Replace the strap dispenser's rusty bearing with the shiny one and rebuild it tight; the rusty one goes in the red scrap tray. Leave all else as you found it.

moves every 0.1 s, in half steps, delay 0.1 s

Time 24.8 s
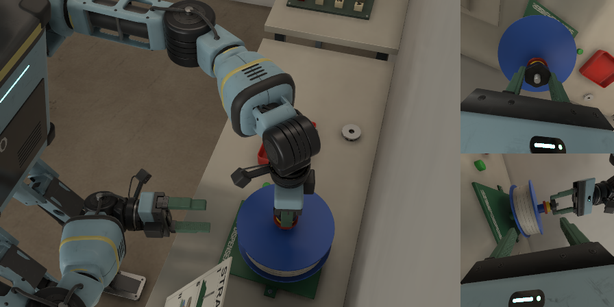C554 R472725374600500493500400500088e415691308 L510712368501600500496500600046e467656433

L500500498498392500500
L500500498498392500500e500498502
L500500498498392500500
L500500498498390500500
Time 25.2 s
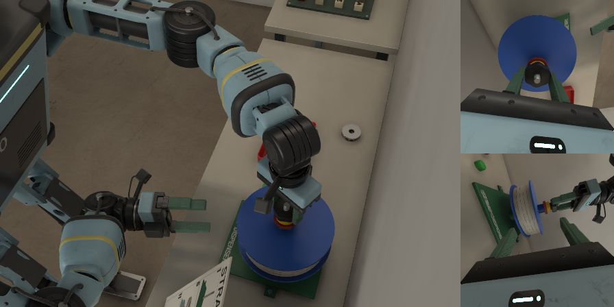C554 R472725374600500493500400500088e415690308 L510712368501600500419501558046e467656433

L500500498498390500500
L500500498498390500500
L500500498498392498500e502498504
L500500498500392498500
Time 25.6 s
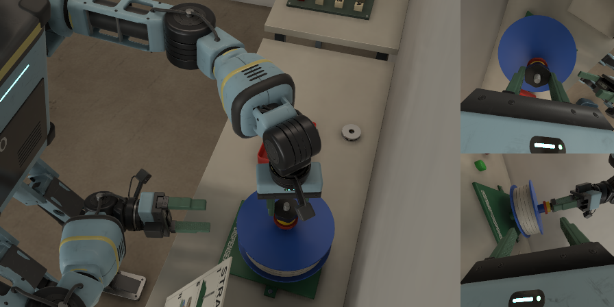C554 R472725374600500493500400500088e415690308 L510711368500600500400500491046e467657433

L500500498500390500500
L500500498498392498500
L500500498498392498500e502498504
L500500498500390500500
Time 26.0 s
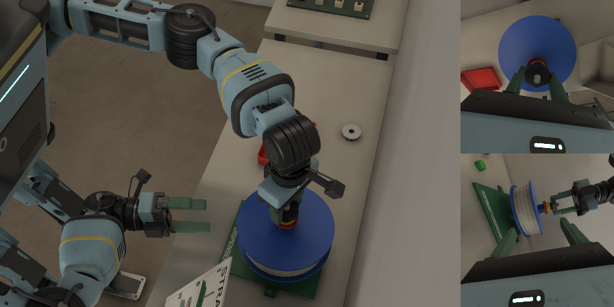C554 R472725374600500493500400500088e415690308 L510711368501600500438500421046e467657433

L500500498500392500500
L500500498500392500500
L500500498498392500500
L500500498498392500500e502498504
